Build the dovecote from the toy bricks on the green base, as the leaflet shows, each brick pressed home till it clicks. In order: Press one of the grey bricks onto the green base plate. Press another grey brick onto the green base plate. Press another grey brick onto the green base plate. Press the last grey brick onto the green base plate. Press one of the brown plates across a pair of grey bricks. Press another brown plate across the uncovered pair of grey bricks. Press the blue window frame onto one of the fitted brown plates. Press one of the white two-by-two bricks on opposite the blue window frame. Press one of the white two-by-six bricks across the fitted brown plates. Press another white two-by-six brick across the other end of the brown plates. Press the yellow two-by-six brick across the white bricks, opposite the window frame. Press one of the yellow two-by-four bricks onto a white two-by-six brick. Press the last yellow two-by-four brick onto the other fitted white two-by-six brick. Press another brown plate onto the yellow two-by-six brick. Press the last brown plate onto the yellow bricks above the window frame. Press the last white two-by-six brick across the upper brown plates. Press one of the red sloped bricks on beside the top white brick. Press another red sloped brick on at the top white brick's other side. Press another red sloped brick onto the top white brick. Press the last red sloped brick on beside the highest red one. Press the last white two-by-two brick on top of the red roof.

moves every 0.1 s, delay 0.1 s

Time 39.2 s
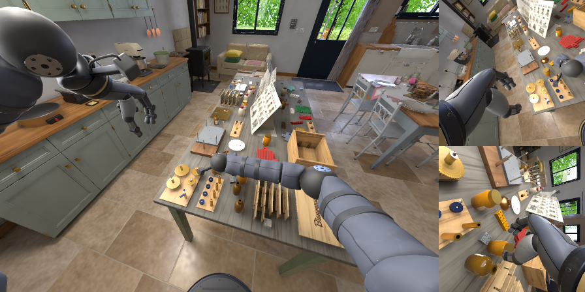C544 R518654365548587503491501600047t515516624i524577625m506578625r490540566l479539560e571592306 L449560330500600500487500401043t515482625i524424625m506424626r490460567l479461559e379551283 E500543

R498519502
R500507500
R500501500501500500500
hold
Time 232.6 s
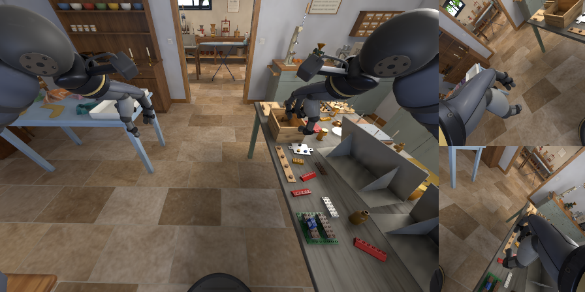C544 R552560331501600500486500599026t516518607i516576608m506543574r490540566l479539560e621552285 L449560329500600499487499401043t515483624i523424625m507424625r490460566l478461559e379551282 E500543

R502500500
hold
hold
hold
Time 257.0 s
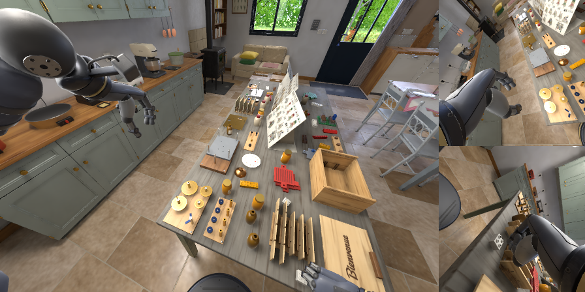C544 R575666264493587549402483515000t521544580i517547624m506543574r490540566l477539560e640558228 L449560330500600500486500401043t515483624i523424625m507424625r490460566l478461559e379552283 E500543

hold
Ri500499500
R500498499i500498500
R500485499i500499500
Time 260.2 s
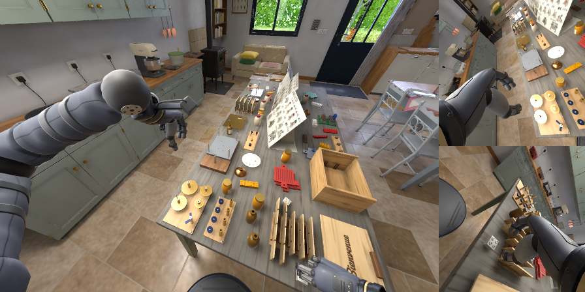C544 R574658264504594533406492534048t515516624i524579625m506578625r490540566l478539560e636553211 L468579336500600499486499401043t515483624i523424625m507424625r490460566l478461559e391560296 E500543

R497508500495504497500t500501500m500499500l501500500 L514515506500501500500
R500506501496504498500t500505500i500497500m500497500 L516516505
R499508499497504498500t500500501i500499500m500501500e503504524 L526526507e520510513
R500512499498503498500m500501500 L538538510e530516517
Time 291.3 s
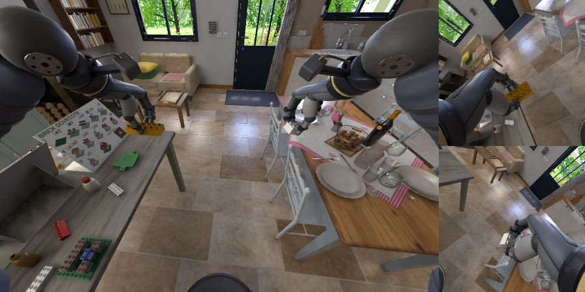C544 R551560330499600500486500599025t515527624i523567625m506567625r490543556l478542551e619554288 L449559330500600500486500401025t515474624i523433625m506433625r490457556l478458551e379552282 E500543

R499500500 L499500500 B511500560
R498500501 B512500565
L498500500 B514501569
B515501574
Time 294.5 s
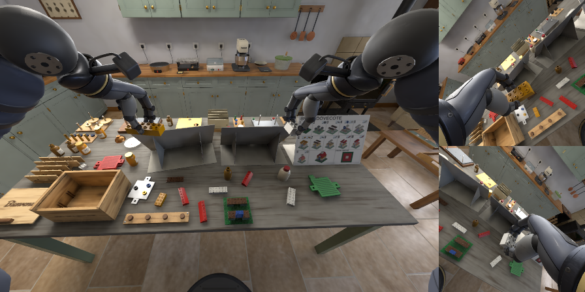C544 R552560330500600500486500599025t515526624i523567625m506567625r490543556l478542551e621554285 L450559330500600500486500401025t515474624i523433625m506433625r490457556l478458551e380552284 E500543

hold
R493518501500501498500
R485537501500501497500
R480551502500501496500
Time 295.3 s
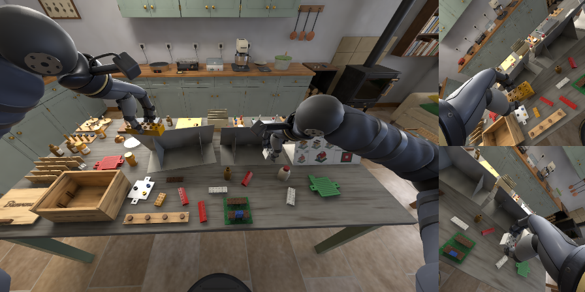C544 R540590332508600500489501599025t515527624i523567625m506567625r490543556l478542551e616565290 L450559330500600500486500401025t515474624i523433625m506433625r490457556l478458551e380552284 E500543

R477561502501502495500e480528512
R477562502501502495500e477529511
R478562502500501495500e476530509
R478562502501501495500e474531507
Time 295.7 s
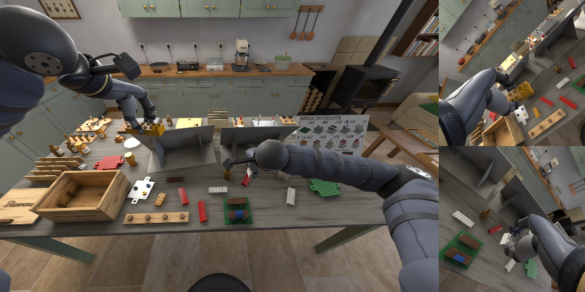C544 R531616333516599501492501600025t515526624i523567625m506567625r490543556l478542551e606577296 L450559330500600500486500401025t515474624i523433625m506433625r490457556l478458551e380552284 E500543

R479562502501502495500e473532505
R481559502501502495500e473529503
R484555502501502496500e476526501
R490546501501501497500e482521498
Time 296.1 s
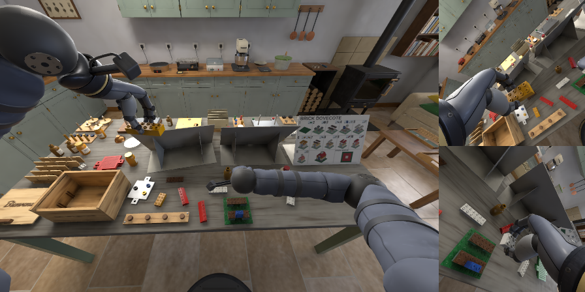C544 R522645334524597501494501600025t515526624i523567625m506567625r490543556l478542551e592593298 L450559330500600500486500401025t515474624i523433625m506433625r490457556l478458551e380552284 E500543

R496535500501501498500e489515497
R499519500
R500506500500500500500
hold
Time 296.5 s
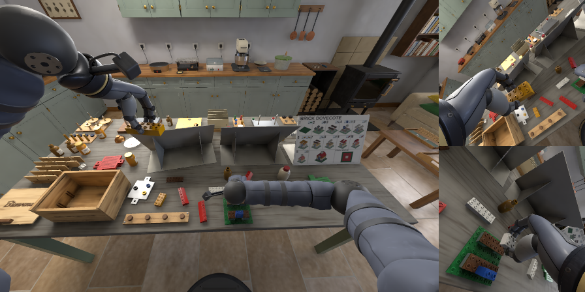C544 R520654334526597501495500600025t515526624i523567625m506567625r490543556l478542551e589597297 L450559330500600500486500401025t515474624i523433625m506433625r490457556l478458551e380552284 E500543

hold
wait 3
R500499501
hold
hold
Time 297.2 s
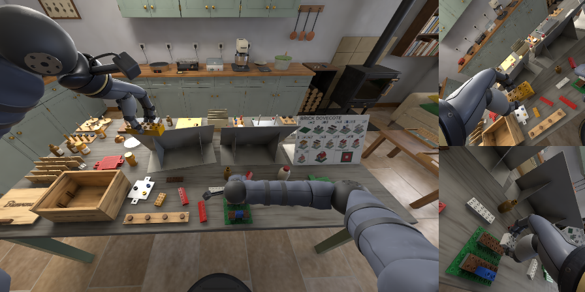C544 R520654334526597501495500600025t515526624i523567625m506567625r490543556l478542551e589597297 L450559330500600500486500401025t515474624i523433625m506433625r490457556l478458551e380552284 E500543

hold
R502507497501500500500
R503514495502500500500
R503519496502500500500
R501519499
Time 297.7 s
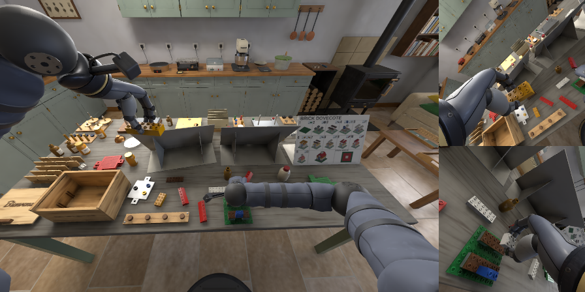C544 R521657333526597502495499600025t515526624i523567625m506567625r490543556l478542551e590598296 L450559330500600500486500401025t515474624i523433625m506433625r490457556l478458551e380552284 E500543

R500519500
R499517500
R500512500
R500508499
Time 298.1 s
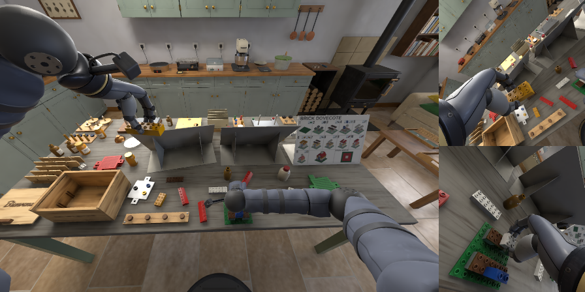C544 R521666333526597503495498600025t515526624i523567625m506567625r490543556l478542551e589602294 L450559330500600500486500401025t515474624i523433625m506433625r490457556l478458551e380552284 E500543

hold
hold
hold
R501506500
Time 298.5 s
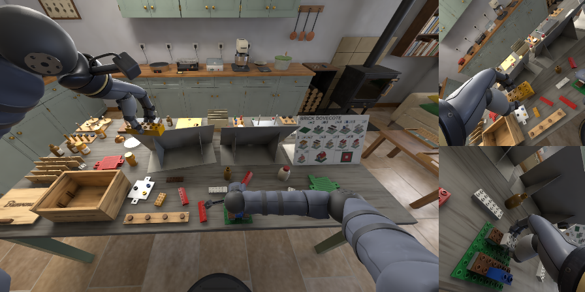C544 R521667333526597504495498600025t514527624i523567625m506567625r490543556l478542551e588602294 L450559330500600500486500401025t515474624i523433625m506433625r490457556l478458551e380552284 E500543

R501510500e498501500
R501512500e497502500
R501513499e497503499
R501513499
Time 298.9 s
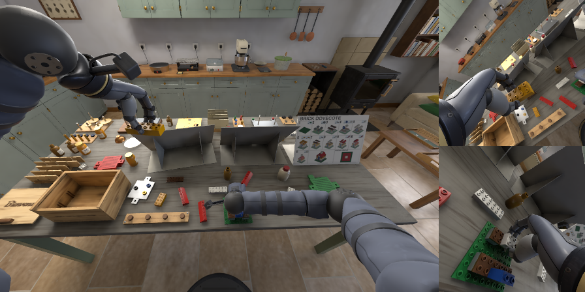C543 R521668334526597504495497600025t513526624i523566625m506567624r490543556l478542551e588603295 L450559330500600500486500401025t515474624i523433625m506433625r490457556l478458551e380552285 E500543

L500501503
R501509499i499484495m500485494
R501505499
R501502499
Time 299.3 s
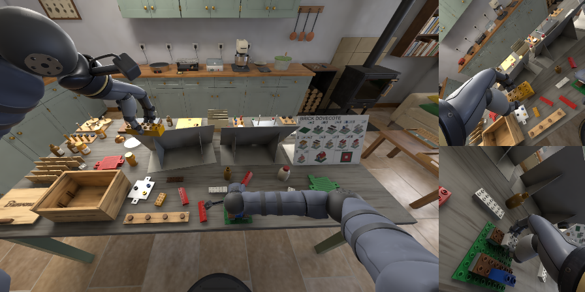C543 R521668334526597504495497600025t513526624i523566625m506566624r490543556l478542551e588603295 L449559330500600500486500401025t515474624i523433625m506433625r490457556l478458551e380552285 E500543

R501500499
hold
hold
hold
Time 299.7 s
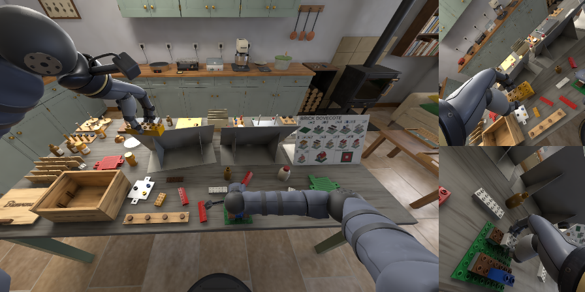C544 R521668333526597503495498600025t514526624i524566625m507567624r490543556l478542551e588602294 L449559330500600500486500401025t515474624i523433625m506433625r490457556l478458551e380552284 E500543

R501500499t502518495i499492498m499492497
Rt500499500i500499500m500499500
Rt500498500i500501500m500501500
R500499500t500498500i500503500m500503500
R500498500t500498500i500504500m500504500
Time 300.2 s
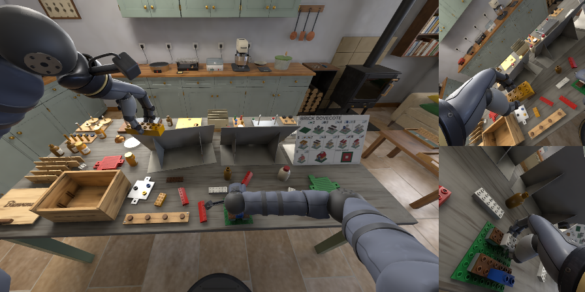C544 R521668333526597503495498600030t514523624i524567625m507568625r490543556l478542551e588602294 L450559330500600500486500401025t515474624i523433625m506433625r490457556l478458551e380552284 E500543

R500495500t500499500i500501500m500501500
R499485501500500501500t501494500i500506500m500506500r500499502l500499501
R496475503500500503500t501495500r500498506l501498505
R486471511499501505500r500499504l500498504
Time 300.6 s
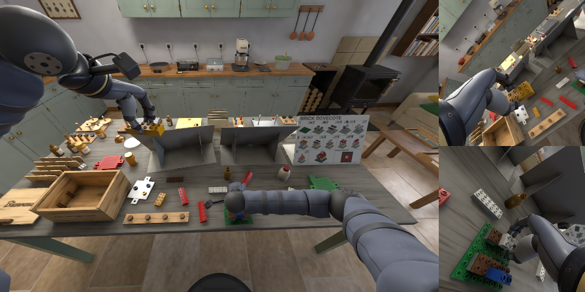C544 R521663333525597503495498600038t514519624i524572625m507573625r490542557l478541551e589600295 L450559330500600500486500401025t515474624i523433625m506433625r490457556l478458551e380552284 E500543

R474473520499501508500m500501501r500498504l501498504e487490513
R464483527499500510500r500499505l501498503e479493514
R460495530499500511500t501500500l501499503
R463509527498500510500
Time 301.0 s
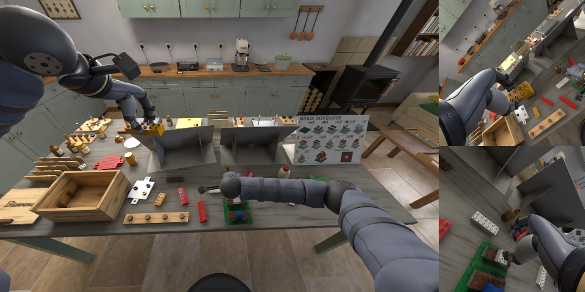C544 R509654342513599502496499600043t515517624i524575625m507575625r490540563l479538557e581598300 L449559330500600500486500401025t515474624i523433625m506433625r490457556l478458551e380552284 E500543

R471519521499500509500t500501500r500500502l500500501
R483525512500500507500l500500501
R493524505500500504500
R499516501500500502500m500501500l500501501
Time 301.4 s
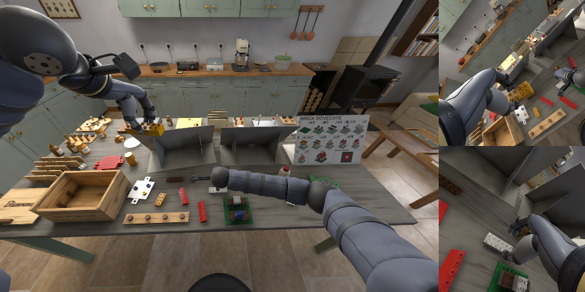C544 R498662350502600500496501600042t515518624i524575625m507575626r490540566l479538559e574603299 L450559330500600500486500401025t515474624i523433625m506433625r490457556l478458551e380552284 E500543

hold
L500500500
hold
hold
hold
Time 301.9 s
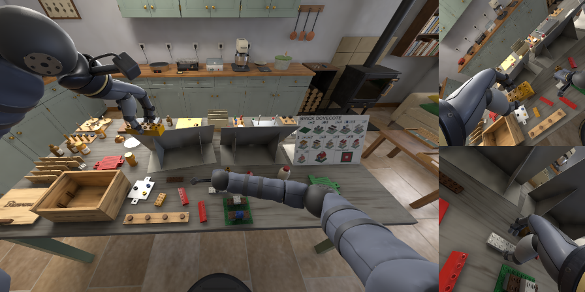C544 R497665350501600500496500600043t515518624i524575625m507576626r490540566l479539560e574603299 L450559330500600500486500401025t515474624i523433625m506433625r490457556l478458551e380552284 E500543

hold
R501501499
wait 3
R499510501e498501500
R498520501501500501500t500504500i500496500m500495500e495505498
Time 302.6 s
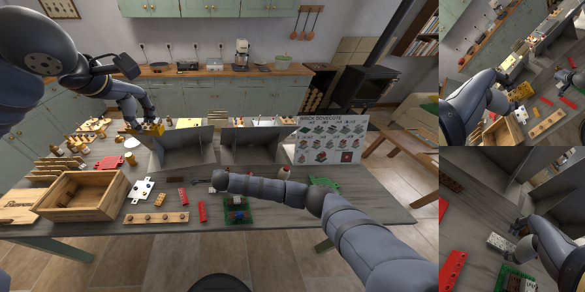C544 R498666350500600500496500600043t515518624i524575625m507576626r490540566l479539560e574604299 L450559330500600500486500401025t515474624i523433625m506433625r490457556l478458551e380552284 E500543

R498523501t500505500
R500519500i500495500m500494500
R500511500t500504500i500496500m500494500
Rt500504500i500496500m500494500
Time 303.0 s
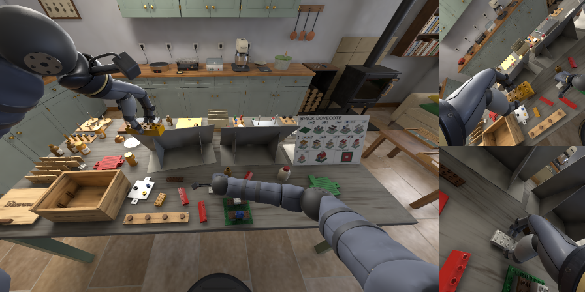C544 R497674350500600500496500600034t515522624i524571625m507571626r490540566l479539560e572606297 L450559330500600500486500401025t515474624i523433625m506433625r490457556l478458551e380552284 E500543

Ri500496500m500494500
Rt500499500i500496500m500499499
Rt500506499i499498500m499496499
R501498500500499500500t502521495i498493498m499490496r500501498l500500498
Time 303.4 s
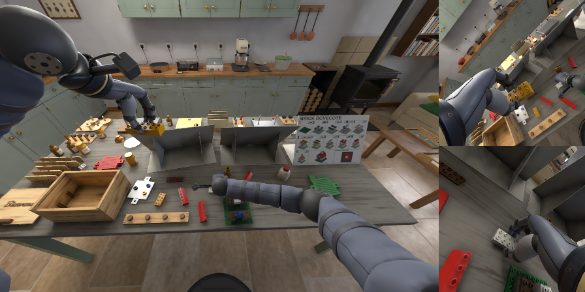C544 R497675350500600500496500600029t515522625i524567625m507567626r490540566l479539560e572607297 L450559330500600500486500401025t515474624i523433625m506433625r490457556l478458551e380552284 E500543

R501488499500496500500t503533489i498487496m499485494r500500497
R501477499500491500500t504535486i498484494m499483492l501500497
R503469498500484500500t503535486i498482494m499481492r500500497
R506467495500477500500r500500497l501501498e529474508
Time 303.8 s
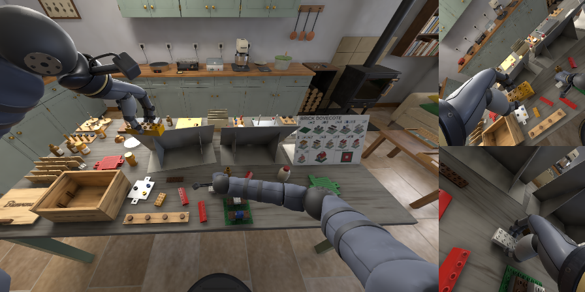C544 R497668350500600500487499599025t515526624i523567625m506566625r490540563l479539557e578602298 L450559330500600500486500401025t515474624i523433625m506433625r490457556l478458551e380552284 E500543

R511468492500473500500r500500497l500500498
R515470489499471500500r500500497l500500498
R519473485499471500500
R522476483500471500500r500501497l500501498
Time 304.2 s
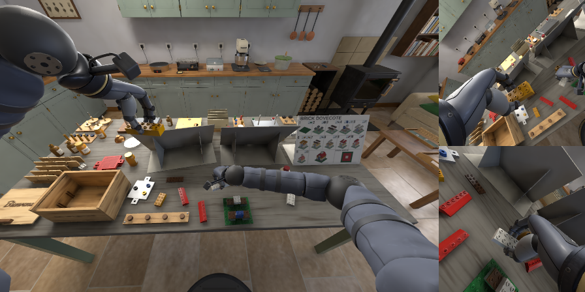C544 R502655346500600500449500586025t515526624i523567625m506566626r491540560l479540554e593590299 L450559330500600500486500401025t515474624i523433625m506433625r490457556l478458551e380552284 E500543

R524480481500471501500
R526483480499472501500
R528487479499472500500r499501499l500501498e529467490
R529492478499471500500
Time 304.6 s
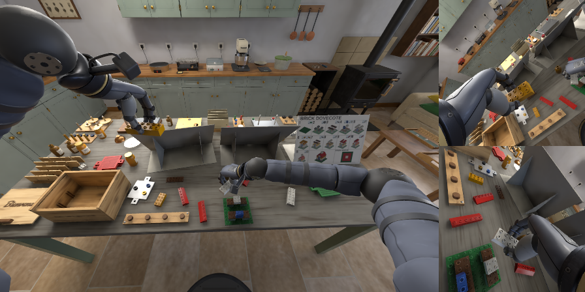C544 R513647338500600501418499558025t515526624i523567625m506566626r491541558l479541553e607577295 L450559330500600500486500401025t515474624i523433625m506433625r490457556l478458551e380552284 E500543

R529497478499471500500 L500500500
R528502478499472500500r500501499
R525508480499473500500
R522515483499475500500
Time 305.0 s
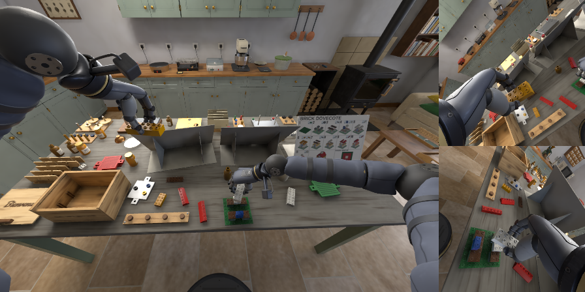C544 R523646330500600501403500524025t515526624i523567625m506566626r490542557l478541551e614572291 L450560330500600500486500401025t515474624i523433625m506433625r490457556l478458551e380552284 E500543

R514520490499481500500
R506520496500488500500
R501514499500494500500
hold
